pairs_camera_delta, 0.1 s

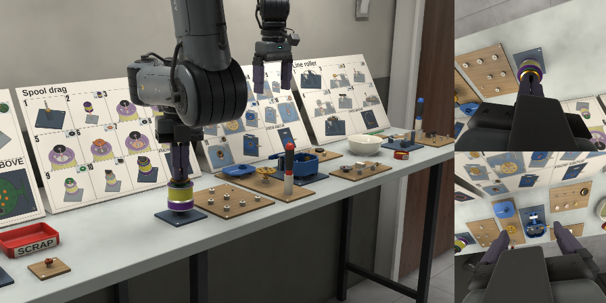R 123 -176 1465, 0 96 27, 75 -17 64, 94. L -101 45 1154, 0 96 27, -96 7 -26, 7. Camera 1254, 0 -96 -27

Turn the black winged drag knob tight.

R: position x=+0 y=+0 z=+0 | L: position x=+1 y=+0 z=-1 rotation rx=+0.0 ry=-0.4 rz=-0.1 grip=+39
